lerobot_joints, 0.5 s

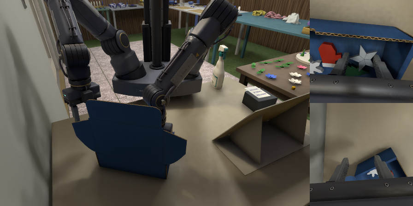R joints 22 29 24 109 -48 46 -15, 462 -251 769, 14 -3 -99, -73 67 -12, 56. L joints -11 64 16 86 -54 44 49, 518 -4 653, 12 -3 -99, 21 98 0, 53. Torso joints 371. Base. Camera 995 13 1186, -83 -2 -55, -1 100 -2
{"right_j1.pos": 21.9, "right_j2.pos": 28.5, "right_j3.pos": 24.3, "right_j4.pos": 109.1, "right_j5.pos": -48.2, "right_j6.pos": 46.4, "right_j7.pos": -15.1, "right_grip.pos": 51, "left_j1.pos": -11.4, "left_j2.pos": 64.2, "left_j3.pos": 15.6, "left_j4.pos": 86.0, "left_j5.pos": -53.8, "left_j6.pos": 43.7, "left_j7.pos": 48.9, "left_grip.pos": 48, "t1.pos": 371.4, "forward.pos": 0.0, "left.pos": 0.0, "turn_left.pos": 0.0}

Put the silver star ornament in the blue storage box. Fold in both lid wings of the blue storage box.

{"right_j1.pos": 22.5, "right_j2.pos": 28.6, "right_j3.pos": 25.3, "right_j4.pos": 107.4, "right_j5.pos": -46.9, "right_j6.pos": 48.4, "right_j7.pos": -18.6, "right_grip.pos": 51, "left_j1.pos": -11.4, "left_j2.pos": 62.9, "left_j3.pos": 16.1, "left_j4.pos": 86.4, "left_j5.pos": -53.2, "left_j6.pos": 44.5, "left_j7.pos": 48.5, "left_grip.pos": 61, "t1.pos": 371.7, "forward.pos": 0.0, "left.pos": -0.1, "turn_left.pos": 0.0}
